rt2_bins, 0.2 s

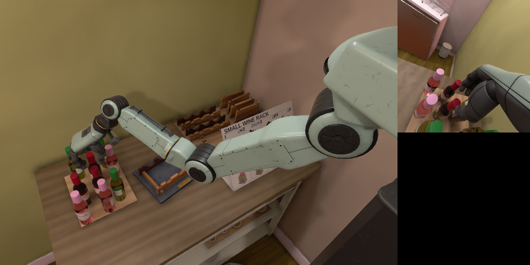R 572 490 230, 0 0 -100, 20 98 0, 38, tips 19 28 148, 31 84 150, 8 85 150, -13 49 79. Base. Camera -141 429 1012, 63 -34 -70, -42 -91 6

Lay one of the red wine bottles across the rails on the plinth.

0 128 128 128 128 129 128 171 128 128 128 128 128 128 128 128 128 128 128 128 128 128 128
